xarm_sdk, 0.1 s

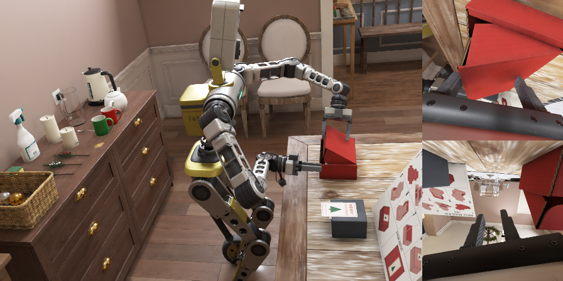R 407 -153 115, 99 -4 -10, 0 96 -29, 30. L 483 80 116, -13 -57 -81, 99 -5 -13, 88. Base. Camera 396 -1500 996, -25 85 -47, 97 20 -15
right.set_servo_cartesian([406.5, -152.9, 114.6, -109.5, 72.3, -110.7])
right.set_gripper_position(232)
left.set_servo_cartesian([482.8, 80.3, 116.2, -170.9, 34.5, 92.5])
left.set_gripper_position(677)
base.move(0.0, 0.0, 0.0)

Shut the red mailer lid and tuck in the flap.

right.set_servo_cartesian([397.4, -193.1, 107.3, -98.6, 58.1, -99.6])
left.set_servo_cartesian([477.2, 81.8, 99.3, -180.8, 34.8, 86.4])
left.set_gripper_position(669)
